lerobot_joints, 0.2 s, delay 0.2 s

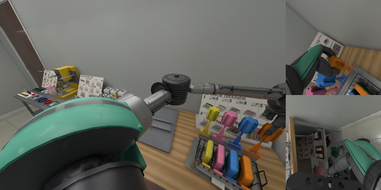R joints -50 -10 30 82 112 -61 -14, 73 -222 701, 55 83 -9, 57 -45 -69, 96, tips 15 -12 123, 21 106 124, 4 106 125, -13 107 122, -28 104 102. L joints 94 24 -92 68 62 -61 50, 672 87 1075, 5 0 -100, -100 4 -5, 42, tips 15 -14 125, 25 -71 126, 6 -72 126, -10 -43 56, -22 -42 51. Torso joints 337. Base. Head 63 28. Camera 60 81 1421, 38 79 -49, 89 -45 -4
{"right_j1.pos": -49.7, "right_j2.pos": -9.6, "right_j3.pos": 30.0, "right_j4.pos": 81.6, "right_j5.pos": 111.6, "right_j6.pos": -61.0, "right_j7.pos": -14.5, "right_grip.pos": 100, "right_thumb_x.pos": 15.0, "right_thumb_y.pos": -12.1, "right_thumb_z.pos": 123.0, "right_index_x.pos": 21.1, "right_index_y.pos": 105.7, "right_index_z.pos": 124.2, "right_middle_x.pos": 4.0, "right_middle_y.pos": 106.4, "right_middle_z.pos": 125.3, "right_ring_x.pos": -12.5, "right_ring_y.pos": 106.7, "right_ring_z.pos": 121.6, "right_little_x.pos": -28.2, "right_little_y.pos": 104.4, "right_little_z.pos": 102.2, "left_j1.pos": 94.2, "left_j2.pos": 23.6, "left_j3.pos": -92.2, "left_j4.pos": 67.6, "left_j5.pos": 62.5, "left_j6.pos": -60.8, "left_j7.pos": 49.8, "left_grip.pos": 44, "left_thumb_x.pos": 15.5, "left_thumb_y.pos": -13.9, "left_thumb_z.pos": 125.1, "left_index_x.pos": 24.9, "left_index_y.pos": -70.7, "left_index_z.pos": 126.1, "left_middle_x.pos": 5.5, "left_middle_y.pos": -71.7, "left_middle_z.pos": 126.1, "left_ring_x.pos": -10.4, "left_ring_y.pos": -42.8, "left_ring_z.pos": 56.0, "left_little_x.pos": -21.9, "left_little_y.pos": -41.7, "left_little_z.pos": 50.9, "t1.pos": 337.1, "forward.pos": 0.0, "left.pos": 0.0, "turn_left.pos": 0.0, "pan.pos": 62.9, "tilt.pos": 28.0}

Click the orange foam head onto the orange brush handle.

{"right_j1.pos": -49.7, "right_j2.pos": -9.6, "right_j3.pos": 30.0, "right_j4.pos": 81.6, "right_j5.pos": 111.6, "right_j6.pos": -61.1, "right_j7.pos": -14.5, "right_grip.pos": 100, "right_thumb_x.pos": 14.9, "right_thumb_y.pos": -12.0, "right_thumb_z.pos": 123.1, "right_index_x.pos": 21.1, "right_index_y.pos": 105.6, "right_index_z.pos": 124.3, "right_middle_x.pos": 3.9, "right_middle_y.pos": 106.3, "right_middle_z.pos": 125.3, "right_ring_x.pos": -12.6, "right_ring_y.pos": 106.7, "right_ring_z.pos": 121.6, "right_little_x.pos": -28.2, "right_little_y.pos": 104.3, "right_little_z.pos": 102.2, "left_j1.pos": 94.1, "left_j2.pos": 23.6, "left_j3.pos": -92.3, "left_j4.pos": 67.6, "left_j5.pos": 62.4, "left_j6.pos": -60.7, "left_j7.pos": 49.9, "left_grip.pos": 57, "left_thumb_x.pos": 15.5, "left_thumb_y.pos": -7.7, "left_thumb_z.pos": 124.6, "left_index_x.pos": 24.4, "left_index_y.pos": -80.9, "left_index_z.pos": 125.6, "left_middle_x.pos": 5.5, "left_middle_y.pos": -80.9, "left_middle_z.pos": 125.7, "left_ring_x.pos": -10.4, "left_ring_y.pos": -41.8, "left_ring_z.pos": 57.5, "left_little_x.pos": -21.1, "left_little_y.pos": -40.9, "left_little_z.pos": 51.7, "t1.pos": 337.1, "forward.pos": 0.0, "left.pos": -0.1, "turn_left.pos": 0.0, "pan.pos": 62.8, "tilt.pos": 28.0}
